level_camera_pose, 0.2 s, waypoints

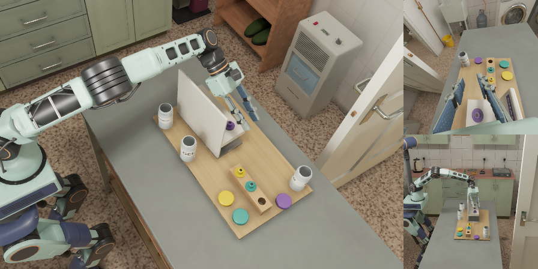R 224 927 685, 57 68 -46, -63 -1 -78, 37. Base. Camera 1142, 7 83 56, 100 -8 0
R556732421557568454437499422037 B500500500

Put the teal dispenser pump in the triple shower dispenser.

R558730410564568463450499414037
